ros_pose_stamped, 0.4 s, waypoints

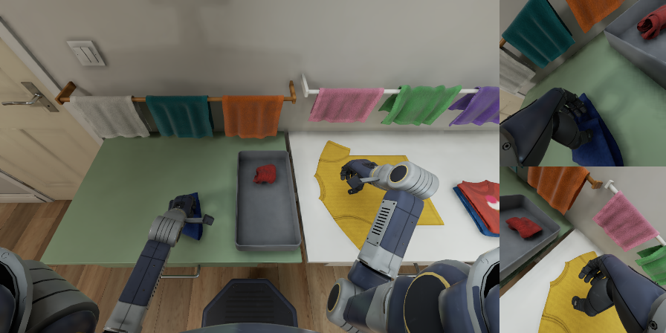R 443 -324 972, 0 0 -100, 100 9 0, 37, tips 15 21 124, 21 73 125, 4 73 125, -13 73 122, -28 76 109. L 395 212 842, 7 1 -100, -99 -13 -7, 34, tips 14 -22 124, 21 -71 125, 4 -71 125, -13 -72 122, -28 -74 109. Base. Head 0 55. Camera 104 0 1559, 57 0 -82, 0 -100 0
right_pose: {position: {x: 0.4429, y: -0.3243, z: 0.9724}, orientation: {x: -0.676, y: -0.737, z: 0.000, w: 0.000}}
right_gripper: {position: 0.0369}
right_thumb: {thumb_x: 0.0148, thumb_y: 0.0209, thumb_z: 0.1244}
right_index: {index_x: 0.0212, index_y: 0.0729, index_z: 0.1252}
right_middle: {middle_x: 0.0039, middle_y: 0.0726, middle_z: 0.1251}
right_ring: {ring_x: -0.0127, ring_y: 0.0731, ring_z: 0.1217}
right_little: {little_x: -0.0277, little_y: 0.0756, little_z: 0.1093}
left_pose: {position: {x: 0.3947, y: 0.2118, z: 0.8418}, orientation: {x: -0.750, y: 0.660, z: -0.024, w: 0.025}}
left_gripper: {position: 0.0336}
left_thumb: {thumb_x: 0.0145, thumb_y: -0.0224, thumb_z: 0.1243}
left_index: {index_x: 0.0212, index_y: -0.0710, index_z: 0.1253}
left_middle: {middle_x: 0.0041, middle_y: -0.0711, middle_z: 0.1254}
left_ring: {ring_x: -0.0129, ring_y: -0.0717, ring_z: 0.1216}
left_little: {little_x: -0.0276, little_y: -0.0736, little_z: 0.1093}
base: {forward: 0.0000, left: 0.0000, turn_left: 0.000}
head: {pan: 0.000, tilt: 0.961}

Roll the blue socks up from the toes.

right_pose: {position: {x: 0.4428, y: -0.3241, z: 0.9725}, orientation: {x: -0.676, y: -0.737, z: 0.000, w: 0.000}}
right_gripper: {position: 0.0371}
right_thumb: {thumb_x: 0.0149, thumb_y: 0.0208, thumb_z: 0.1244}
right_index: {index_x: 0.0211, index_y: 0.0722, index_z: 0.1251}
right_middle: {middle_x: 0.0040, middle_y: 0.0726, middle_z: 0.1251}
right_ring: {ring_x: -0.0126, ring_y: 0.0732, ring_z: 0.1217}
right_little: {little_x: -0.0276, little_y: 0.0750, little_z: 0.1093}
left_pose: {position: {x: 0.3933, y: 0.2120, z: 0.8410}, orientation: {x: -0.747, y: 0.653, z: -0.082, w: 0.093}}
left_gripper: {position: 0.0391}
left_thumb: {thumb_x: 0.0147, thumb_y: -0.0190, thumb_z: 0.1243}
left_index: {index_x: 0.0212, index_y: -0.0739, index_z: 0.1253}
left_middle: {middle_x: 0.0041, middle_y: -0.0743, middle_z: 0.1254}
left_ring: {ring_x: -0.0129, ring_y: -0.0746, ring_z: 0.1216}
left_little: {little_x: -0.0276, little_y: -0.0764, little_z: 0.1094}
base: {forward: 0.0000, left: 0.0001, turn_left: 0.000}
